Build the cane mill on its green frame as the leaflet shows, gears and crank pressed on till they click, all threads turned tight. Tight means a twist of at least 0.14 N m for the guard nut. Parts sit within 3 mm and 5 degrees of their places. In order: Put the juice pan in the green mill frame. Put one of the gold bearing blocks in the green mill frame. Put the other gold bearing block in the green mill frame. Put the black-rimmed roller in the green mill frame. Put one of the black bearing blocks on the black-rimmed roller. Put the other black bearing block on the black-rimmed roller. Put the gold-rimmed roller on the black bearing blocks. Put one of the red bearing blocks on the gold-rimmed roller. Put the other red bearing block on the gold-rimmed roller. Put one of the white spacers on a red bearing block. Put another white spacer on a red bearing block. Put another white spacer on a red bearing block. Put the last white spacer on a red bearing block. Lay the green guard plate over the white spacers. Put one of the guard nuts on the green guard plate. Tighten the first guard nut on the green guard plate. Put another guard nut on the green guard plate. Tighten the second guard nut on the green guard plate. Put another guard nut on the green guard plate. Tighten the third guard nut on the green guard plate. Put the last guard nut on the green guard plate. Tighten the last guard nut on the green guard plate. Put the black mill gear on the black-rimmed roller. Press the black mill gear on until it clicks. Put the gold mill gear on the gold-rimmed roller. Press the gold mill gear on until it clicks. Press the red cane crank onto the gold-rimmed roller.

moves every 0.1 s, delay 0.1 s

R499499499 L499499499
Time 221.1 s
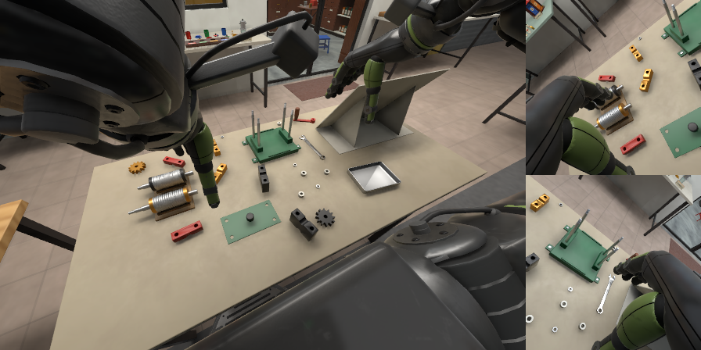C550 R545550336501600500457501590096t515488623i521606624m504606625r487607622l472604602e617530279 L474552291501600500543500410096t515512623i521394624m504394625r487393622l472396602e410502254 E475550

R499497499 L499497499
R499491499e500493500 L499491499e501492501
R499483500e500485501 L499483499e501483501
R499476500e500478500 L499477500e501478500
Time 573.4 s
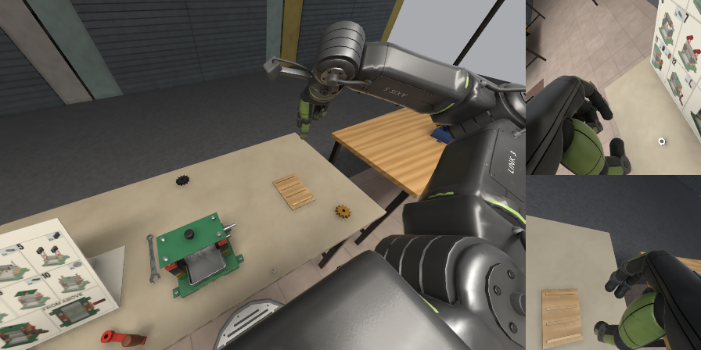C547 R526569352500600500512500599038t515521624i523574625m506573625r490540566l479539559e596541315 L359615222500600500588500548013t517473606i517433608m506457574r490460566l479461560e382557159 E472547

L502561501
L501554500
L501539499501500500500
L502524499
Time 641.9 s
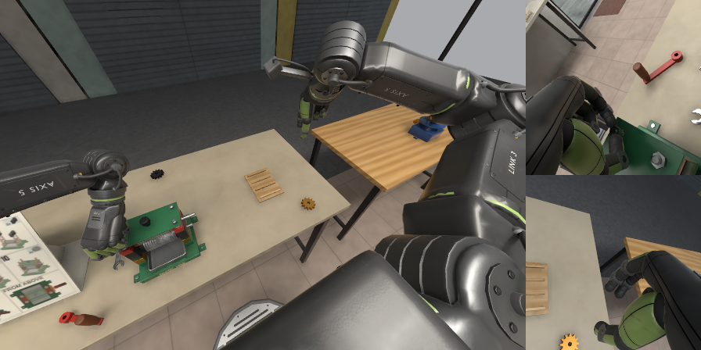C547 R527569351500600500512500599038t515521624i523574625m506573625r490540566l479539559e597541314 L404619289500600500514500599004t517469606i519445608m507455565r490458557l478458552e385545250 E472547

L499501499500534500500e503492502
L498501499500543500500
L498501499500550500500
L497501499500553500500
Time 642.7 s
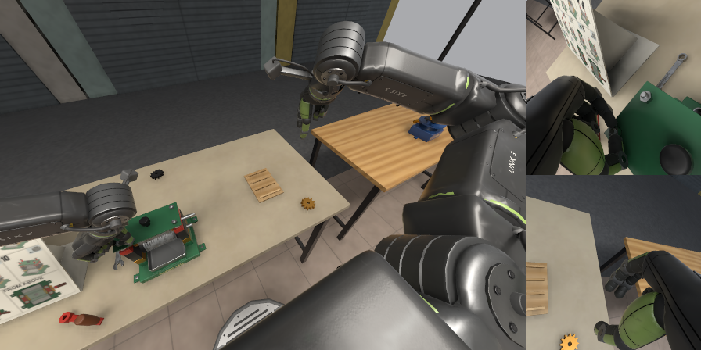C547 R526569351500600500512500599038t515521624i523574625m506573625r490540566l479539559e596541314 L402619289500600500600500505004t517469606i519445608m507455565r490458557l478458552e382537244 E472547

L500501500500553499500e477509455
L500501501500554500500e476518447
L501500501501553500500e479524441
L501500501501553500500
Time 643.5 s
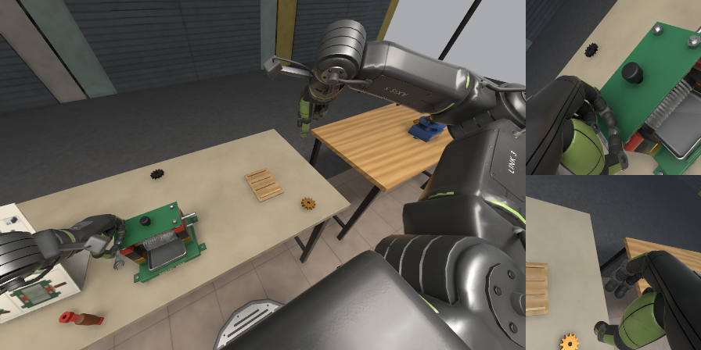C547 R526569352500600500512500599038t515521624i523574625m506573625r490540566l479539559e597541314 L402619291499600499511499401004t517469606i519445608m507455565r490458557l478458552e370543206 E472547

L501500499501524499500t500499500i500502499
L500500500501512500500t500501500i500499500
Lt500503500i500497500
L500500499500501500500t500505500i500495500
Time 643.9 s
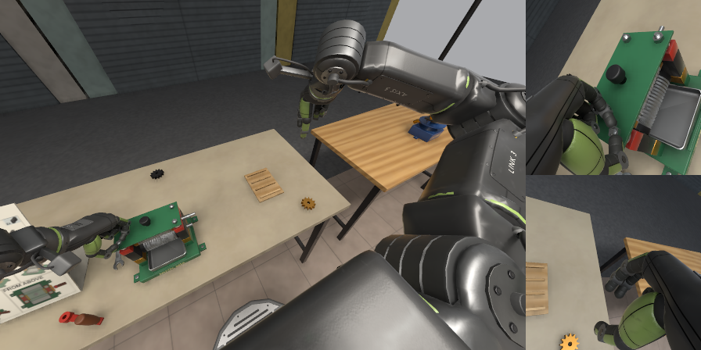C547 R526569351500600500512500599038t515521624i523574625m506573625r490540566l479539559e597541314 L402619292499600500482500402005t517470606i519444608m507455565r490458557l478458552e370541204 E472547

Lt500507502i499490500m500501503r500500502l500501502
Lt500502500i499492500m500501505r500501504l500500503
Lt500498500m500500506r500501503l500502505
L501499498500491500500t500496499i499499500m500500506r500503504l500501503e498510497
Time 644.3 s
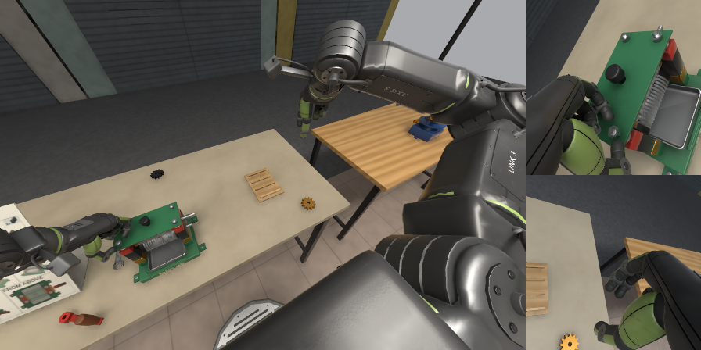C547 R526569351500600500512500599038t515521624i523574625m506573625r490540566l479539559e597541314 L402619291500600500482500402014t517475607i518435608m507456568r490458560l478459554e370541204 E472547

L501499497500477500500r500502504e497521496
L499500496500467500500m500501503l501500502e498523502
L499499497500462500500r500500502
L500498498500457500500l500500502
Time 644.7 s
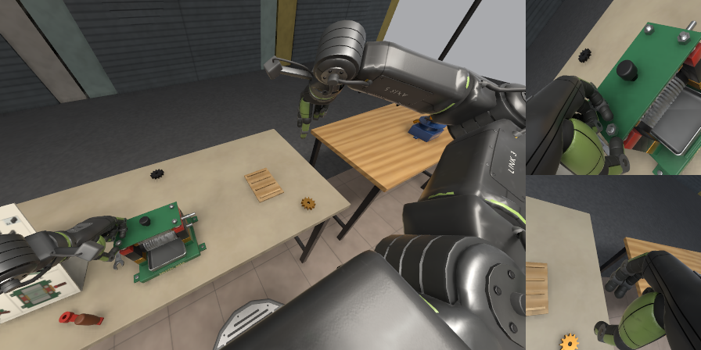C547 R526569351500600500512500599038t515521624i523574625m506573625r490540566l479539559e597541314 L402620290500600499518499402011t517472607i517434608m507457574r490461564l479460558e369548203 E472547

L501499499500452500500r500499501
L501500499500447500500r500499501
L501500499500444501500r500499501l501501501e513501560
L501499499499443501500
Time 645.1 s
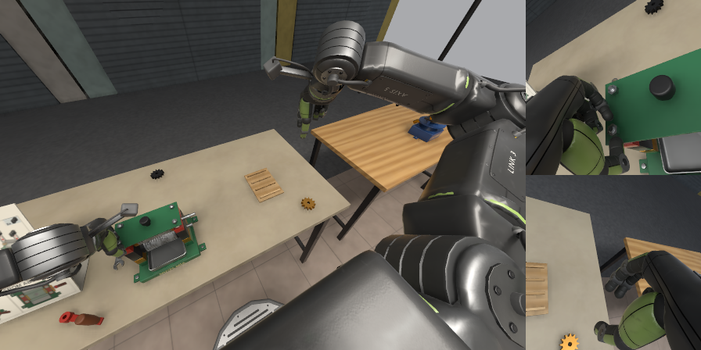C547 R526569352500600500512500599038t515521624i523574625m506573625r490540566l479539559e597541314 L402620290501600500580500440011t517471606i517434608m507457574r490460565l478460559e370551218 E472547

L502499498499442500500e521498554
L502500497498442500500e525481549
L501499498498443500500e529468544
L501498499499442501500e524479533
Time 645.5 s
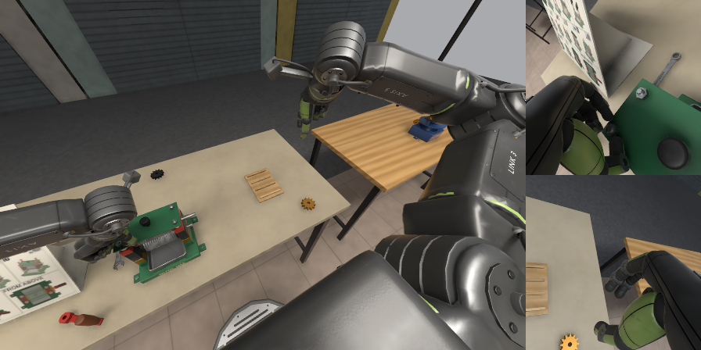C547 R526569351500600500512500599038t515521624i523574625m506573625r490540566l479539559e597541314 L403620289500600500597500522010t517471606i517434608m507457574r490460566l479461560e378548241 E472547

L501498499499442501500e519489524
L501500499500442500500e512498515
L500498500501443500500
L500499499500442499500
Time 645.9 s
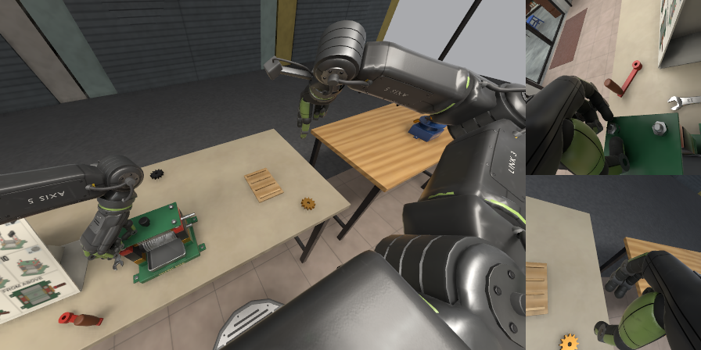C547 R526569351500600500512500599038t515521624i523574625m506573625r490540566l479539559e596541313 L403619290500600500545500589011t517471606i517434608m507457574r490460566l479461560e386542251 E472547

L500499500500443499500
L500499500500444500500e491506489
L500499500500443500500
L499499500501443500500
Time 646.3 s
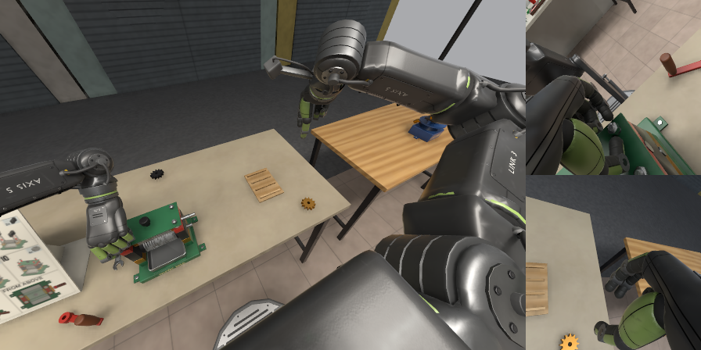C547 R526569351500600500512500599038t515521624i523574625m506573625r490540566l479539559e597541313 L404619290500600500461500592011t517471606i517434608m507457574r490460566l479461560e384546249 E472547

L499500499501443500500
L499500499500443500500
L499500498500443500500t501495500i501505500
L499499498501444500500
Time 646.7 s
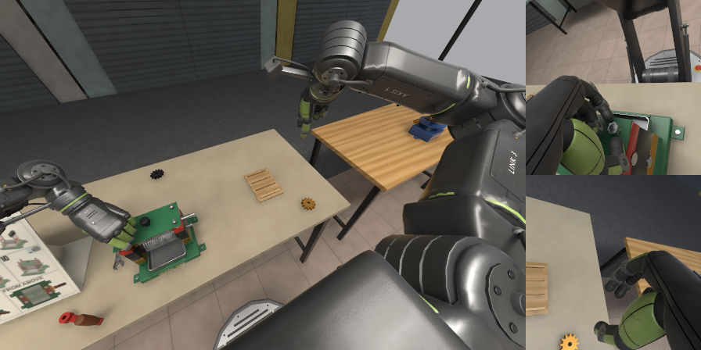C547 R527569351500600500512500599038t515521624i523574625m506573625r490540566l479539559e597541314 L403620291500600499405500530010t517471606i517435608m507457574r490460566l479461560e376548235 E472547

L499499499501446500500i500505500
L500499499501466500500t500498500i500505500
L501500498501487500500i501505500
L501500499500497500500t500502500i500501500
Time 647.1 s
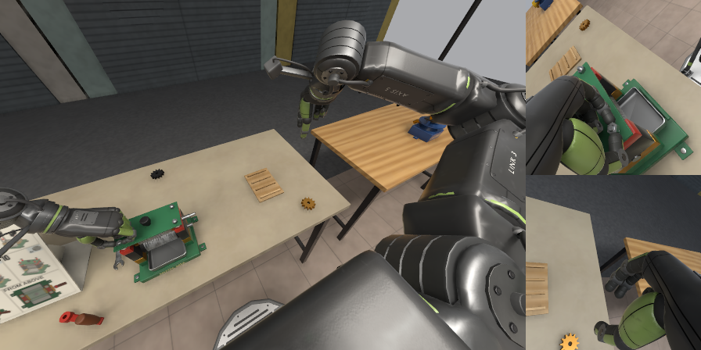C547 R527569351500600500512500599038t515521624i523574625m506573625r490540566l479539559e597541314 L403620291500600500405500468003t518467607i518441608m507457574r490460566l479461560e371547218 E472547

L500500499500499500500t500499498i500503498m500500499r500500499l500500499
Lt501494496i501506496m500500497r500500497l500500497
L500499499501506500500t501491495i502508495
L500499499500526500500t501493497m500500497r500500497l501500497
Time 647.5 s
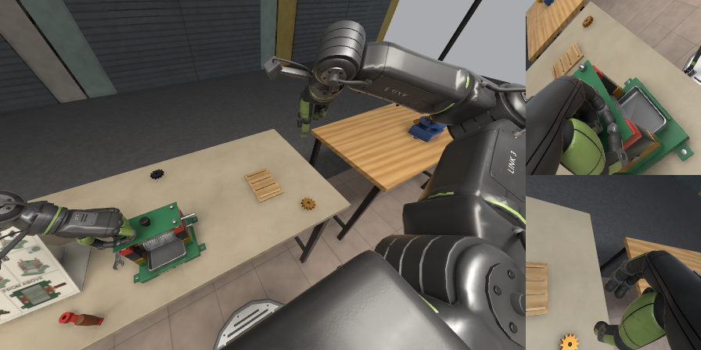C547 R526569351500600500512500599038t515521624i523574625m506573625r490540566l479539559e597541314 L403620291500600500406500467001t518466605i518442607m507457572r490460564l479461558e370547216 E472547

L501499498500546500500t501492497i502509496m500500497r500500497l501499497
L501499498500555500500i501509496m500500497
L501499498500557500500m500500497r500500497l500500498
L501499498500557500500m500500497l500500498e520499543
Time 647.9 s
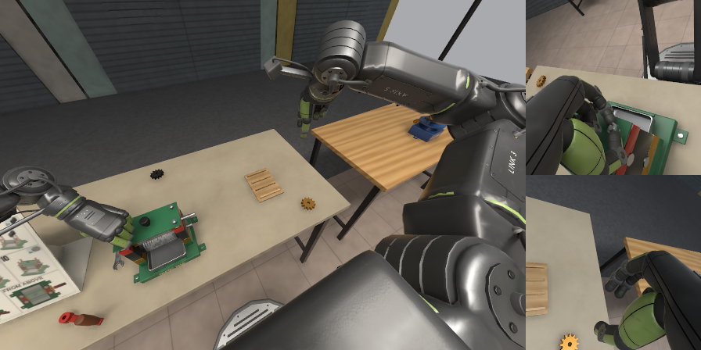C547 R526569351500600500512500599038t515521624i523574625m506573625r490540566l479539559e597541314 L403620291500600500406500534001t518465606i519442608m507457568r491460561l479460555e374549230 E472547

L500499498500557500500m500500497r500499497l500500498
L500499498500557501500
L500499498500557501500m500499497l500499499
L499499498500557500500r499499499l500499499e514491518
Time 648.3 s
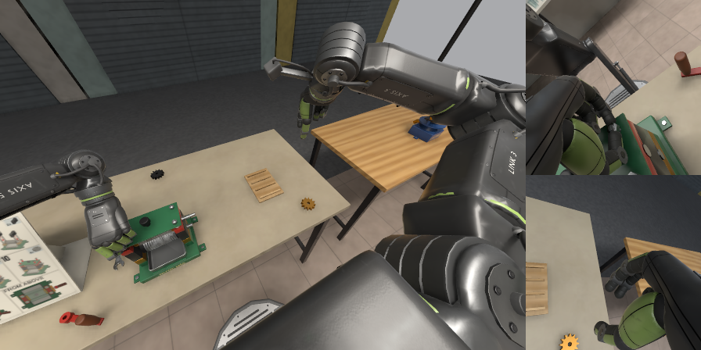C547 R526569351500600500512500599038t515521624i523574625m506573625r490540566l479539559e597541314 L404620290500600500465500594001t518465606i518442608m507457565r491459558l479460552e382549246 E472547

L498499498500557500500
L498499498501557500500
L498499498501557500500m500499499r500499499l500499499e502485499
L498499499501557500500
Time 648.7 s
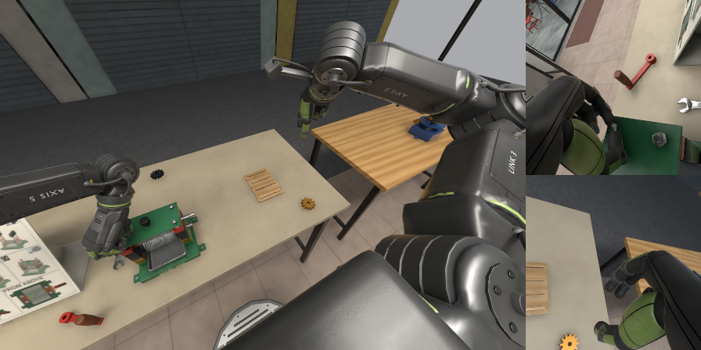C547 R526569351500600500512500599038t515521624i523574625m506573625r490540566l479539559e596541314 L403620289501600499549500587001t518465606i518443608m507456563r490458557l479459552e385545251 E472547

L498499499501557500500
L498499499501557500500
L498499499500557500500e488486476
L498500500500557500500
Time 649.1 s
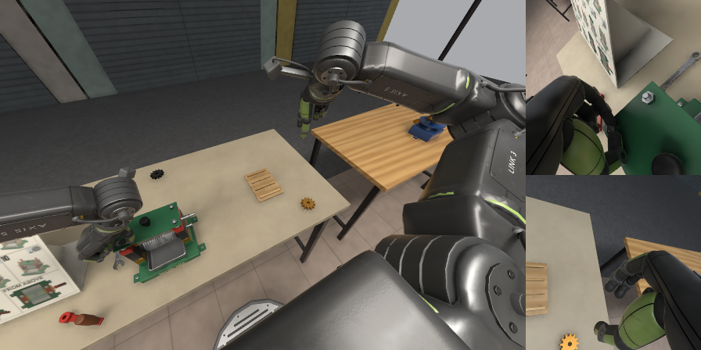C547 R526569351500600500512500599038t515521624i523574625m506573625r490540566l479539559e596541314 L403620289500600500598500520001t518466606i518443608m507455562r490458556l478458551e383539246 E472547

L499500500500557499500e478501457
L500500500500557499500e472516444
L500499500501556500500
L500499500501555500500
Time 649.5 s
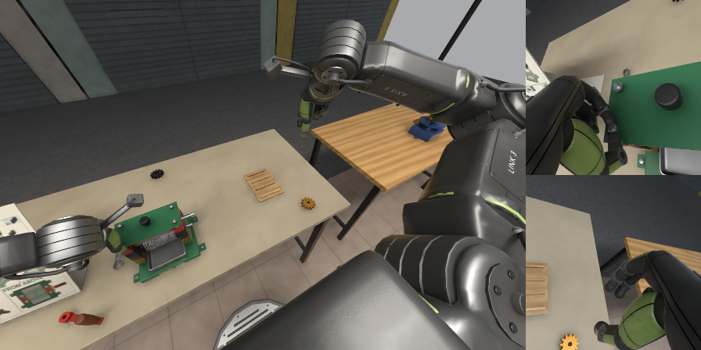C547 R526569351500600500512500599038t515521624i523574625m506573625r490540566l479539559e597541314 L402620290500600499579499438001t518466606i519443607m507455562r490458556l478458551e374539228 E472547

L501500500500553500500
L501499500500546500500
L501500500500537499500
L501500499500534499500
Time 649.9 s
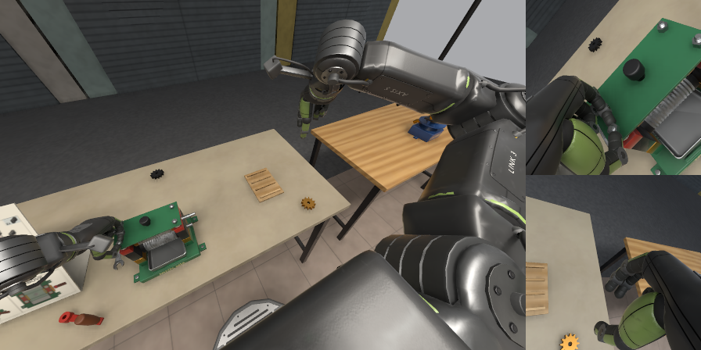C547 R526569351500600500512500599038t515521624i523574625m506573625r490540566l479539559e597541314 L402620290499600499517499401002t518466606i518443608m507455562r490458556l478458551e370541207 E472547

L501499499501528500500t500495498i501505498
L501499500501516500500t500499500i500501500
L501499499500506500500t500502500i500498500
Lt500504501i499496500
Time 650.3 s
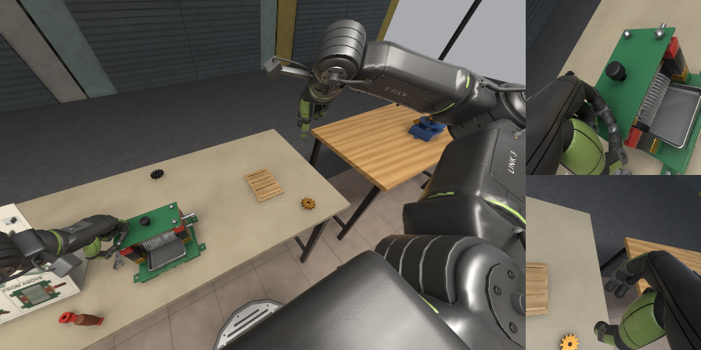C547 R526569351500600500512500599038t515521624i523574625m506573625r490540566l479539559e597541314 L402620291500600500484500401003t518466607i518442608m507455562r490458556l478458551e371538204 E472547

Lt500507499i499493499m500501502r500501501l500501501
Lt499505500i499493500m500501506r500503503
Lt499502500r500502506l501502505
L500499499500495500500i500499500m500500506l501501504e499506500
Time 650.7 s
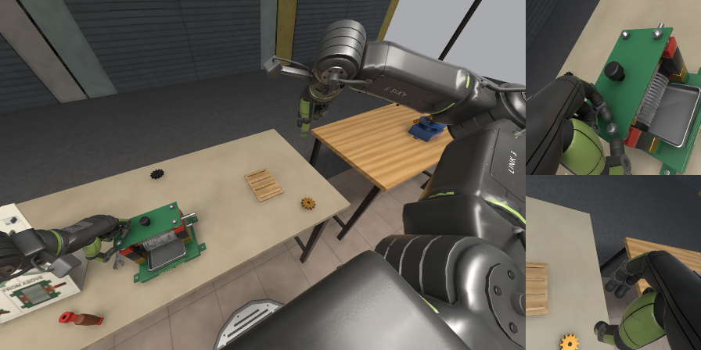C547 R526569351500600500512500599038t515521624i523574625m506573625r490540566l479539559e597541314 L402620291500600500483500401012t518473606i517435608m507456566r490460558l478459552e371538204 E472547

L501499499500481500500t500499500m499500506r500500503e496519496
L501499498500469500500r500500502l500500502e496526500
L499498499500464500500m500500503r500500502e497524508
L499498499500458500500r500500502l500500502
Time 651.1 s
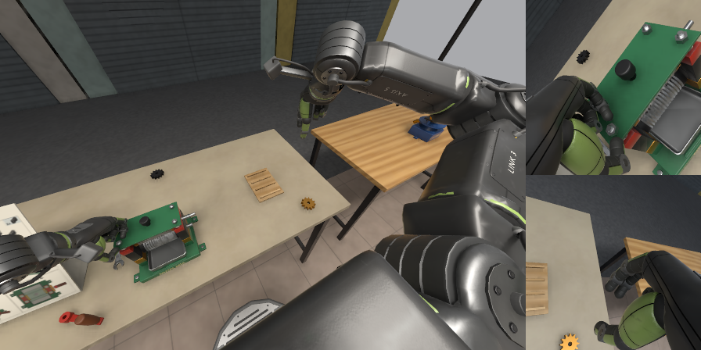C547 R526569351500600500512500599038t515521624i523574625m506573625r490540566l479539559e597541314 L402620290500600499516499401012t517472606i518434608m506456573r490460563l479460556e369545204 E472547

L501499499500453500500m500500501r500500502l500500502
L501499499500448501500r500500502
L501499499500444501500l500500501
L501499498500442500500l501500501
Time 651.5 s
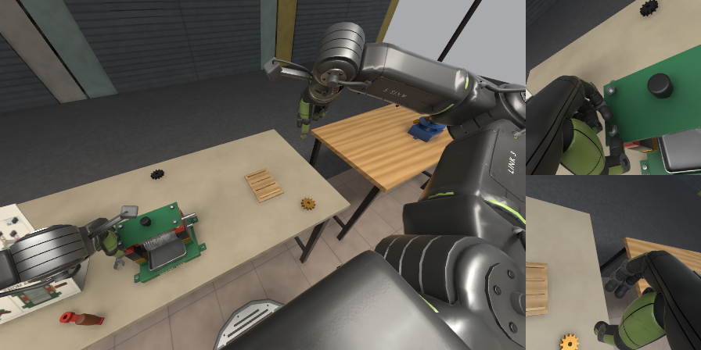C547 R526569351500600500512500599038t515521624i523574625m506573625r490540566l479539559e597541314 L402620290500600500578500437011t517472606i518434608m506456574r490460565l478460558e370550218 E472547

L502500498499441500500e521499555
L502500498498442500500e526480552
L501498498498442501500e528468544
L500498498499441501500e525476534
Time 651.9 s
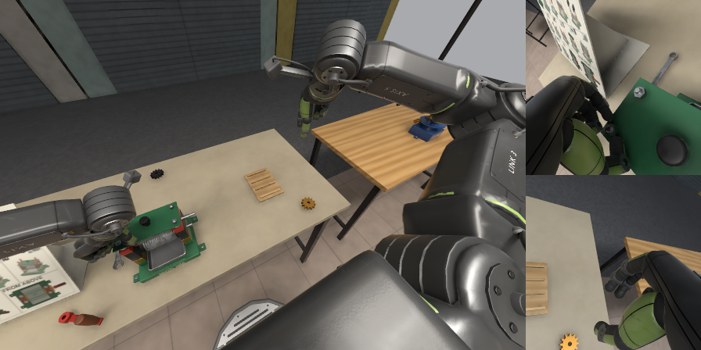C547 R526569351500600500512500599038t515521624i523574625m506573625r490540566l479539559e596541314 L403619290501600500598499520011t517472606i518434607m506456574r490460566l479460559e378548240 E472547

L501499498499441500500e519489524
L501498499500442500500e512496515
L500498500500442500500
L500499500500442500500
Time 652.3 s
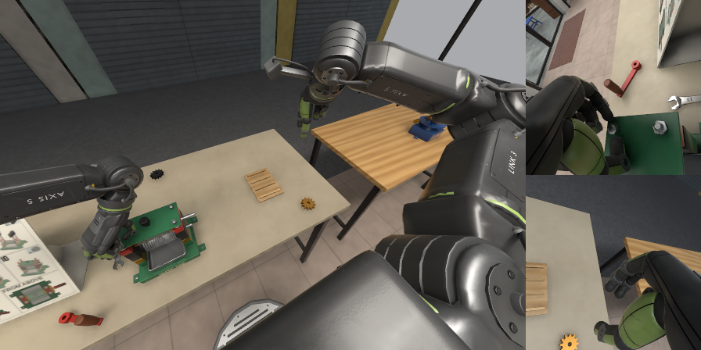C547 R526569351500600500512500599038t515521624i523574625m506573625r490540566l479539559e596541313 L403619290500600500546500589011t517472606i518434608m506456574r490460566l479460559e386541251 E472547

L500500499500443500500
L500500499500443500500e490508488
L499499500501443500500
L499499500501443500500
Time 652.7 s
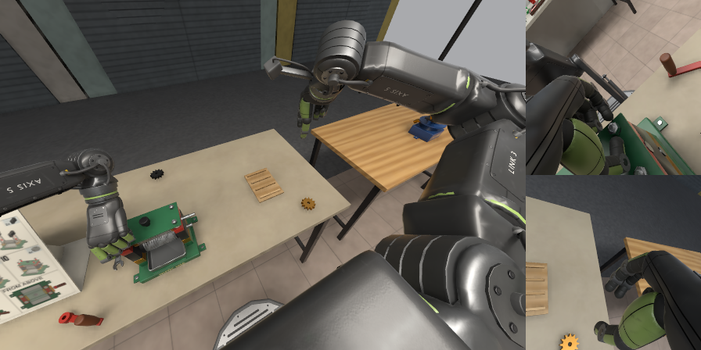C547 R526569351500600500512500599038t515521624i523574625m506573625r490540566l479539559e597541313 L404619290500600500461500592011t517472606i518434608m506456574r490460566l479460559e384546249 E472547

L499500499500443500500
L499500499500442500500
L499499499501443500500t500498500i500502500
L499499499501442500500t500495500i500505500
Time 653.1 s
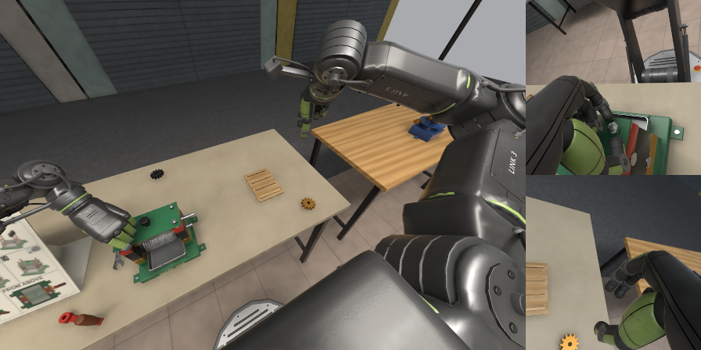C547 R527569351500600500512500599038t515521624i523574625m506573625r490540566l479539559e597541313 L403620291500600499404500529011t517472606i518434608m506456574r490460566l479460559e376548235 E472547

L499499499501442500500
L500499499501459500500i501505500
L501499498501482500500t500498500i501505500
L501500499501495500500i501505500
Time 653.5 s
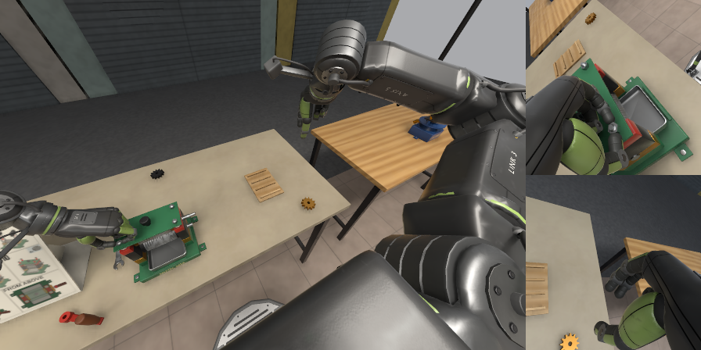C547 R527569351500600500512500599038t515521624i523574625m506573625r490540566l479539559e597541314 L403620291500600500408500461004t517467606i518440608m506456574r490460566l479460559e370547217 E472547

L500500500501498500500t500502500i500501500
L500500499500500500500t500498498i500503498m500500499r500500499l500500499
L500500498500503500500t501494496i501506496m500500497r500500497l500500497
L501499498500520500500t501492496i501508495
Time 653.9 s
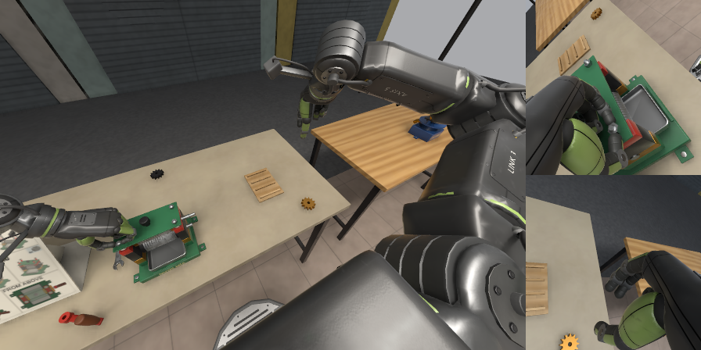C547 R526569351500600500512500599038t515521624i523574625m506573625r490540566l479539559e596541314 L403620291500600500409500459003t517467606i518442608m506456573r490460565l479460559e370547215 E472547

L501499499500542501500m500500497r500500497l500500498
L501499499500555500500t501492497i502509496m500500497r500500497l500500498
L501499498500558500500m500500497l501499498e517502550
L501498498500557500500m500500497r500500497l501499498
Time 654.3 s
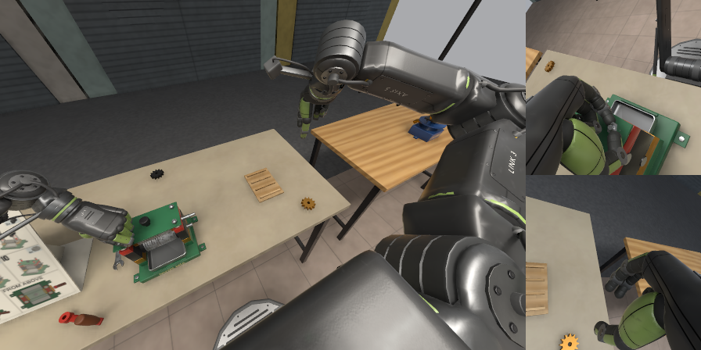C547 R526569351500600500512500599038t515521624i523574625m506573625r490540566l479539559e597541314 L403620291500600500402500522001t518465605i519442607m506456569r490460561l479460555e373549228 E472547

L500498497500557500500m500500497l500499498
L500499497500558500500i501509495m500500497r500499497l500500498
L500499498500558500500e519494529
L499499498500558500500m500500497l500499498
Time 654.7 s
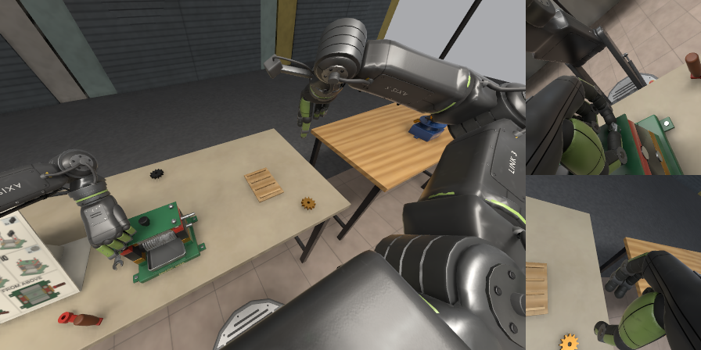C547 R526568351500600500512500599038t515521624i523574625m506573625r490540566l479539559e596541314 L404619290500600500454500589001t518465606i519443608m506456565r490460558l479459553e381548245 E472547

L498499498500557500500m500499498r499499499
L498499498500558500500
L498499498500558500500e505485503
L498499499501558500500r500499499
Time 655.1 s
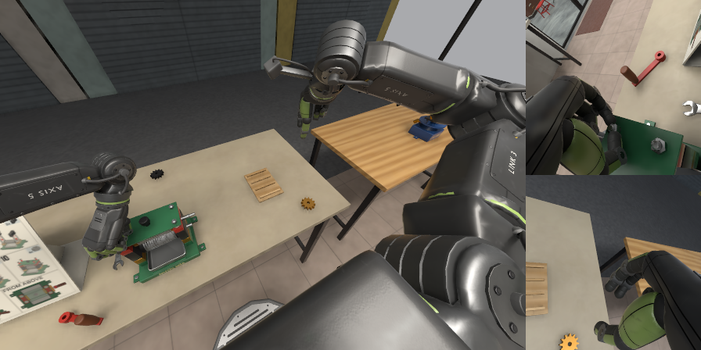C547 R526569351500600500512500599038t515521624i523574625m506573625r490540566l479539559e596541314 L403620289501600499539500592001t518465606i519443608m506455563r490459557l478458551e385545251 E472547

L497499499501557500500
L497499499501558500500
L497499500500558500500
L498499500500558499500e485486471
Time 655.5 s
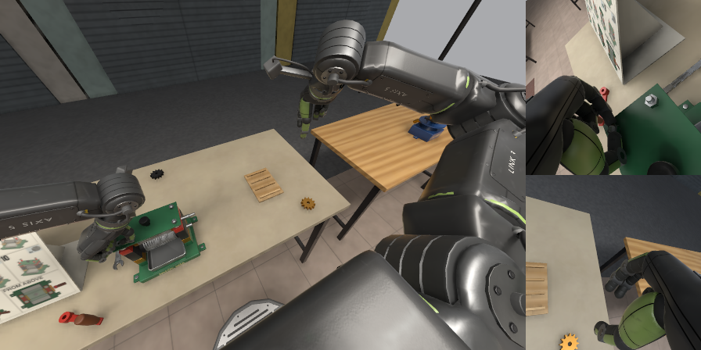C547 R526569351500600500512500599038t515521624i523574625m506573625r490540566l479539559e596541314 L403620289499600499596501529001t517466606i519443608m506455563r490458556l478458551e384539248 E472547

L499499500500558498500e479494460
L499500501501559498500e473510446
L500500501501558499500e473517438
L500499501500557499500
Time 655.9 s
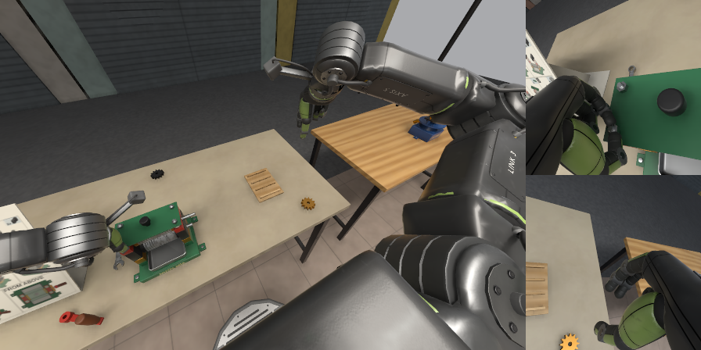C547 R526569352500600500512500599038t515521624i523574625m506573625r490540566l479539559e596541314 L402620290500600500583500445001t518466606i519443608m506455563r490458556l478458551e375538231 E472547

L500499501500554499500
L501499501500549500500
L501500500500541500500e499495475
L502500500500535499500
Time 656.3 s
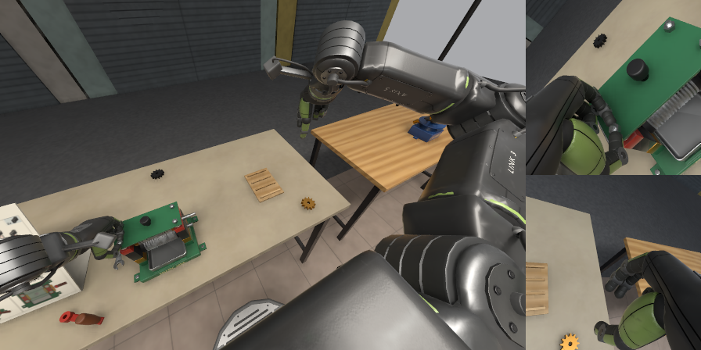C547 R526569352500600500512500599038t515521624i523574625m506573625r490540566l479539559e597541314 L402620291499600500522500402002t519466606i519443608m506455563r490458556l478458551e370542208 E472547

L503500499500531499500t499494497i501507496r500499500
L502499499500520500500t500498499i500502499
L502499499500509501500t500501500i500499500r500501500
Lt500504501i499497500r500501500
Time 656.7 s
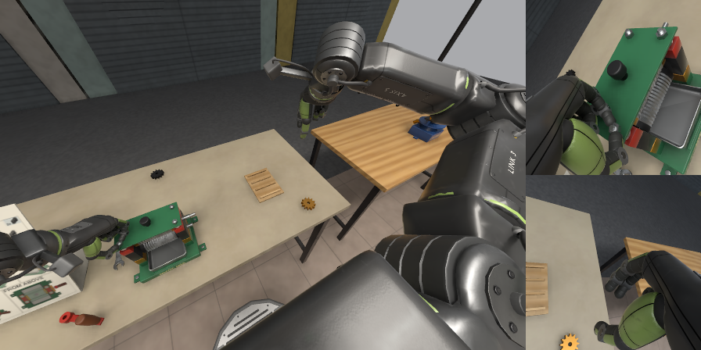C547 R526569351500600500512500599038t515521624i523574625m506573625r490540566l479539559e597541314 L402620291500600500485500401002t519466606i518443608m506455563r490457556l478458551e371538204 E472547

Lt500505501i499495500
Lt499507500i499492500m500501505r500500503l501502502
Lt499503500i499494500m500502507r500501504l501502505
L500500499500498500500m500502507r500501507l501502505e499506499
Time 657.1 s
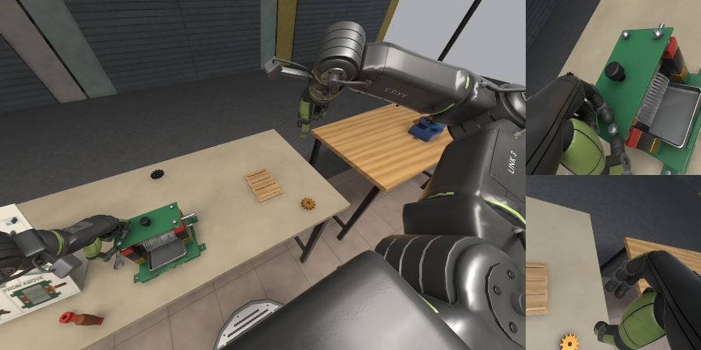C547 R526569351500600500512500599038t515521624i523574625m506573625r490540566l479539559e597541314 L402620291499600500483500401012t518473607i518436608m506456566r490459558l479460552e371538205 E472547

L501499498499486500500t500499500i500499500m500500506l500501502e497518497
L501499498499472500500r500500504l500500502e495526497
L500498499501465500500m500499503l500500502e496528503
L500498499501460500500r500500502
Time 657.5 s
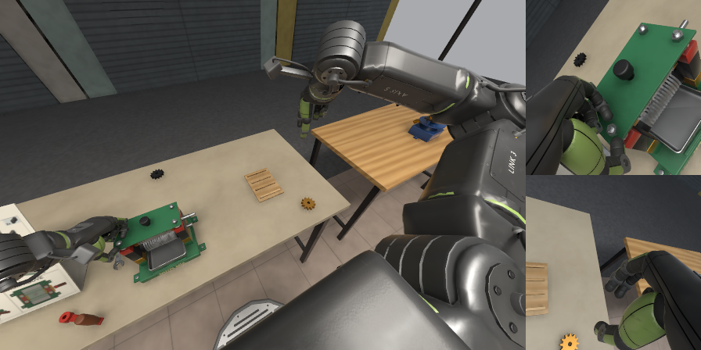C547 R526569351500600500512500599038t515521624i523574625m506573625r490540566l479539559e597541314 L402620290500600499512499401012t518472607i518434608m506457573r490460564l479461557e370544204 E472547

L500498499500454500500l500500502
L501498499500448500500l500500502
L501499499500444500500i500501500
L501499499499442501500
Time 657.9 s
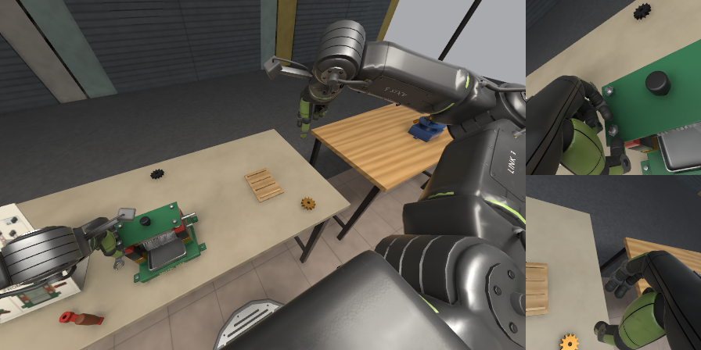C547 R526569352500600500512500599038t515521624i523574625m506573625r490540566l479539559e597541314 L402619290501600500574500433012t518472607i517434608m506456574r490460566l479461559e370549216 E472547

L502499498499442501500e520502557
L502500497499442500500e525486552
L502500497499441500500e528472546
L501498498499441501500e527472537
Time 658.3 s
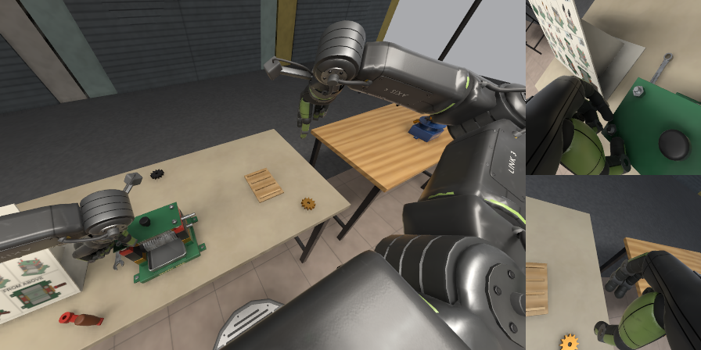C547 R526569351500600500512500599038t515521624i523574625m506573625r490540566l479539559e597541314 L403620289501600501599499514012t518472607i518434608m506456574r490460566l478461560e378548239 E472547

L500497499499441500500
L500498500499442500500e513498517
L500500499499442500500e509498511
L500498500500441500500
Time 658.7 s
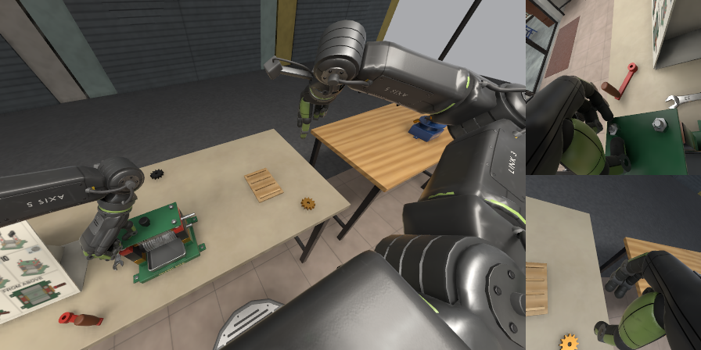C547 R526569351500600500512500599038t515521624i523574625m506573625r490540566l479539559e596541314 L403619289500600499552501586012t518472607i518434608m506456574r490460566l478461560e386542251 E472547

L501499500501442500500
L500499500501443500500
L500499500500442500500
L499500499500442500500
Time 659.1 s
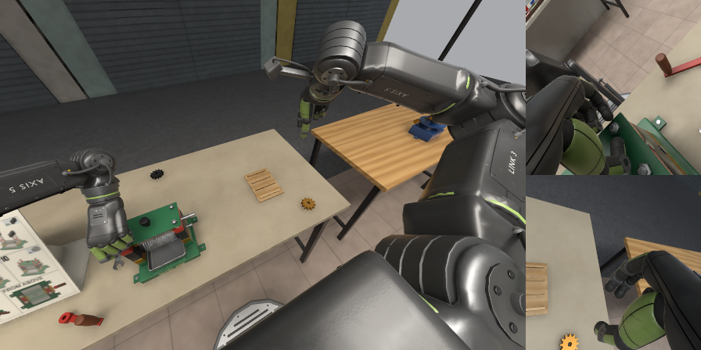C547 R526569351500600500512500599038t515521624i523574625m506573625r490540566l479539559e597541313 L404619290500600500466500594012t518472607i518434608m506456574r490460566l478461560e384546249 E472547

L499500499501443500500
L498499499501442500500
L499499499501442500500
L499499499501443500500t500495500i501505500
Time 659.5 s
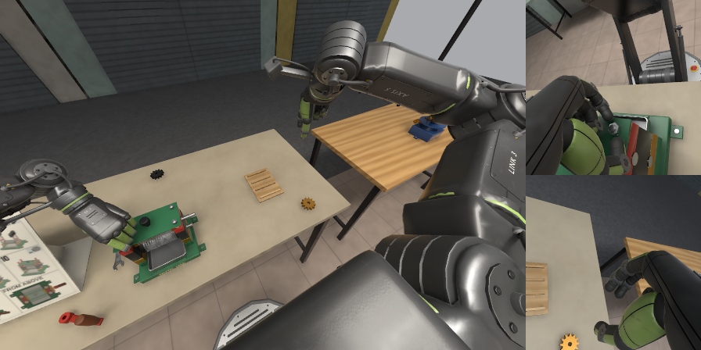C547 R527569351500600500512500599038t515521624i523574625m506573625r490540566l479539559e597541313 L403620291500600500406500533012t518472607i518434608m506456574r490460566l478461560e376548236 E472547

L499499499501443500500e487494453
L499499499501453500500i500505500
L500499498501475499500i500505500
L501500499501492500500t499498499i500505500
